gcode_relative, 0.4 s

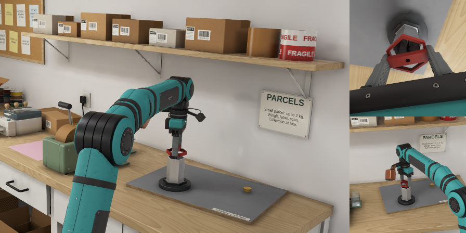R 796 273 1011, 0 0 -100, -86 -50 0, 64. Camera -398 -683 1471, 76 62 -22, 64 -77 5

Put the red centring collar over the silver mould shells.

G91 G1 X-0.2 Y0.5 Z-14.4 A0.0 B0.0 C0.0 S54.4
